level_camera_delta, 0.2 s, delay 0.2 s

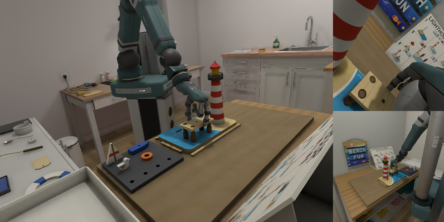R 73 284 658, -9 99 -8, 65 0 -76, 35, tips 15 12 124, 15 81 126, 6 45 65. Base. Camera 1239, -4 34 94, 99 12 0

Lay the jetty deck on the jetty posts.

R500518501500500500485t500506499i501493500m500500500 B500500500
